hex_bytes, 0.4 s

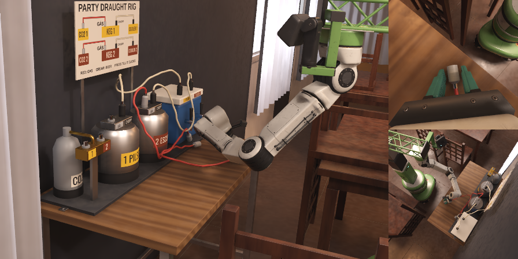R 223 677 1829, 47 85 25, 47 0 -88, 38. Camera 696, 2 29 96, 100 -6 0

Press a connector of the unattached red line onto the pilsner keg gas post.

80280080B8037F3800FA5
